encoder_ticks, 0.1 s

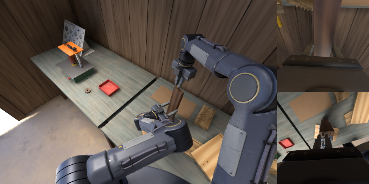R joints -27 43 -14 66 -10 77 66, 558 -91 355, 0 0 -100, -73 -68 0, 13. L joints -54 104 -53 100 3 -95 -139, 540 -96 164, 65 -76 1, 76 65 0, 60. Torso joints 590. Base. Head 12 49. Camera 49 15 840, 64 14 -76, 21 -98 0
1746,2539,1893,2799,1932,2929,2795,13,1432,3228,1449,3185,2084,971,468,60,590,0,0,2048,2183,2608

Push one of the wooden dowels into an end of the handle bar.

1746,2557,1895,2776,1935,2936,2797,13,1433,3231,1450,3184,2083,972,467,50,589,0,0,2048,2183,2608
